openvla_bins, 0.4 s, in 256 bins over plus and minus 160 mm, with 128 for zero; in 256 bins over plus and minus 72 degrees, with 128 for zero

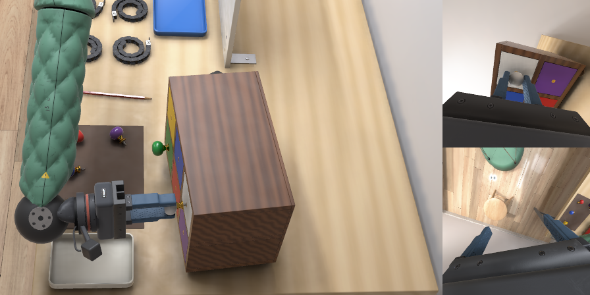R -664 -154 1061, -11 60 80, 78 -44 43, 110. L -90 100 1241, 98 -7 18, -11 60 79, 29. Camera 1222, 10 -60 -80

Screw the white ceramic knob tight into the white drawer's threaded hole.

128 128 128 128 128 128 255 128 128 128 133 128 129 60
